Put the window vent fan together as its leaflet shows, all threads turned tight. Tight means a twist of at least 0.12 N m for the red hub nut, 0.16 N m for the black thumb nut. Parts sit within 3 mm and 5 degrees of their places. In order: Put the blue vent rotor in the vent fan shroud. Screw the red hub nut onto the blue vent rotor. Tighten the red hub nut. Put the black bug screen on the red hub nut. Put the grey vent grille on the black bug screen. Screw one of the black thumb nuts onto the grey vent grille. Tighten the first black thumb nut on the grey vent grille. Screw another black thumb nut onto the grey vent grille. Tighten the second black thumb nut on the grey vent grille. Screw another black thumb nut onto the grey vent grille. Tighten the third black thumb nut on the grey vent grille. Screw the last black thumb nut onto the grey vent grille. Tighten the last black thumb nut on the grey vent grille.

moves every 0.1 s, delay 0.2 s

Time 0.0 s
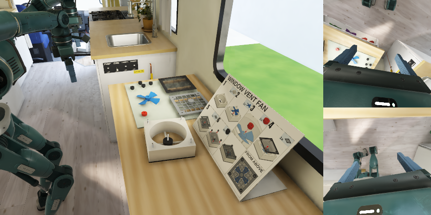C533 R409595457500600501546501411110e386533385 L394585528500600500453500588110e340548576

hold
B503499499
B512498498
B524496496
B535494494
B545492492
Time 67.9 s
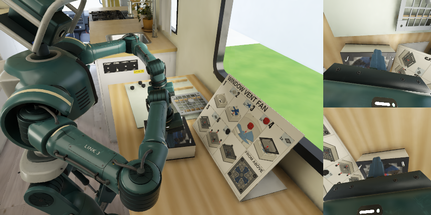C533 R510641404521598507403521486000e489595326 L506642461521598500598479505000e462586528

R485491448499500505535 L538510547502535505538
R485492446499500504500 L538511547503535505500
R485492446499500504500 L535511545503535504500e511500489
R484491447499500505500 L533510542504535504500
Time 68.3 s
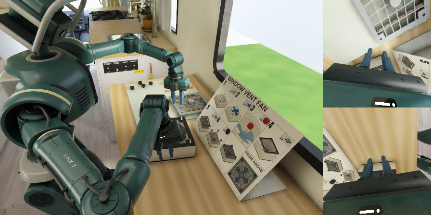C533 R504634381514599506402515486030e477591309 L523644481509599493587489451033e459587531

R484491447498500505500 L529508536505535503500
R485492447498500505500 L523507529505532503500
R485492450499500505500 L517505522504521501500
R486492454499500504500 L512503515
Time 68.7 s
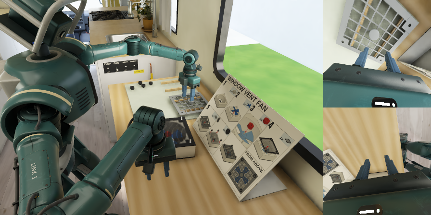C533 R497631358508600505401508485043e456587294 L536648498499600496552497415048e465588525

R488494461498500504500 L507502508
R490495468499500504500
R493496476499500503500
R495497483
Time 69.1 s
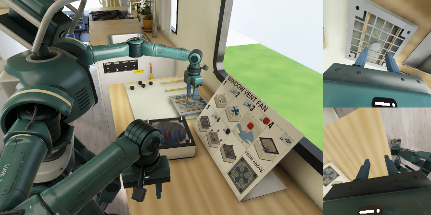C533 R491628340502600503401502485043e437583288 L540649504498600498542499409048e468588520

R498499491
hold
hold
hold
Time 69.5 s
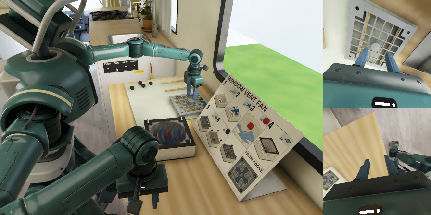C533 R490627333500600503401500485043e430582287 L540649504498600499542499409048e468589520

hold
hold
hold
R501500500
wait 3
L500507502500500500493
L500513505
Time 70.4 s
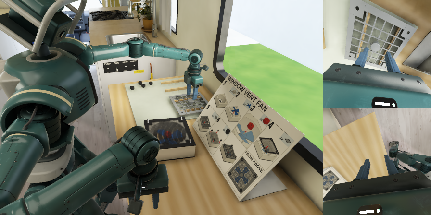C533 R490627333500600503401500485043e431582287 L540649504498600499542499409048e468588520

L499517504
L499516502501500499500
L500514501
L500510501
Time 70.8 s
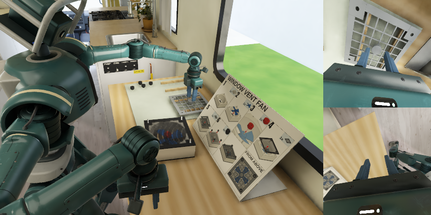C533 R490627334500600503401500485043e431582287 L540654505498600499542500409041e468591520

L500505500
L500502500
hold
L500500500500500500478
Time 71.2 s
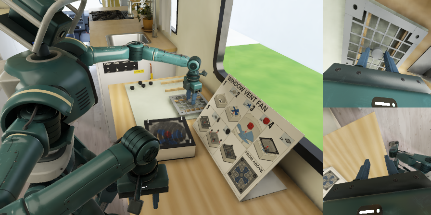C533 R490627333500600503401500485043e431582287 L540658506499600500542500409041e468593520

hold
hold
hold
hold
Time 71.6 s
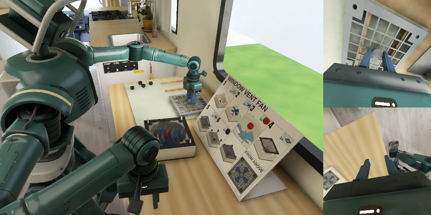C533 R490627333500600503401500485043e431582287 L540658506499600500542500409030e468593520

hold
L500491500
L498481499
L491472496500501499500e493483513
L481468492500502500500
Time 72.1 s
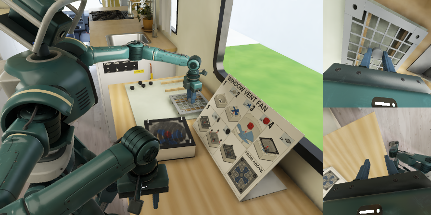C533 R490627334500600503401500485043e431582287 L540656505499600500542500409030e468593520

L469472487500503500500
L462479482500503500500
L460483476500502500500
L462484471500502501500
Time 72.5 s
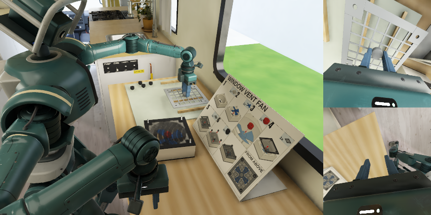C533 R490627333500600503401500485043e431582287 L530644501500600500539500408030e462586528

R500500500 L466489465500503501500e495493505
Re501500500 L471495461e500494500
L476498458499502500500
L481498457500503500500
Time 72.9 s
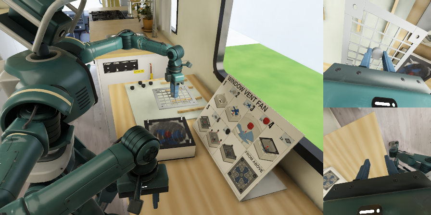C533 R490627334500600503401500485043e431581287 L515638488501600501535500406030e456583534

L486497461500503500500
L490498467500503501500
L494499475
L497499482
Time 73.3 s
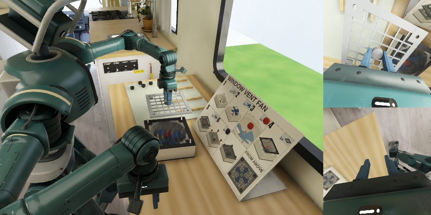C533 R490627333500600503401500485043e431582287 L507638470501600501532500405030e460582530

L498499491
hold
L500500500
hold
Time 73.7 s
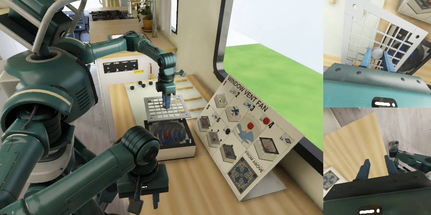C533 R490627334500600503401500485043e431582287 L506637464500600501531501405030e464582526

hold
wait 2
L501500491
L501501480
L501501469e515499479
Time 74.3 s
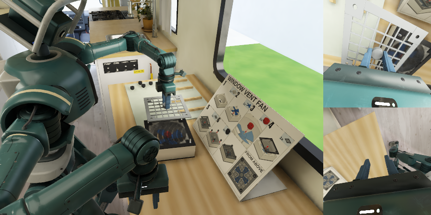C533 R490627334500600503401500485043e431582287 L506637464500600500531500405030e464582526

L502502462e517498474
L502502461e517498471
L502502464
L501501469499500500500
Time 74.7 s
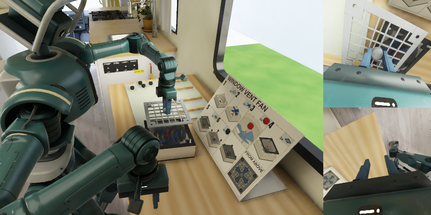C533 R490627334500600503401500485043e431582287 L507638452500600500531500405030e470582517

L501501473
L501502478
L501502482
L500504488
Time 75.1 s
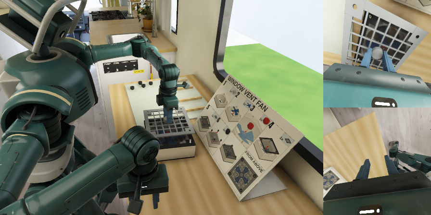C533 R490627334500600503401500485043e431582287 L507639438500600500531500405030e475583506

L500505493
hold
hold
hold
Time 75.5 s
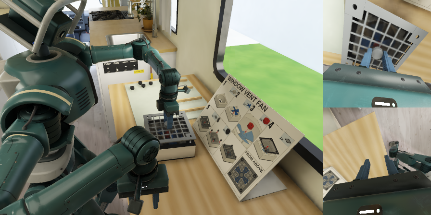C533 R490627334500600503401500485043e431582287 L508640433500600500531500405030e477584501

L500501500
L500502500500501501500
L500504500
L500505500
L500505500
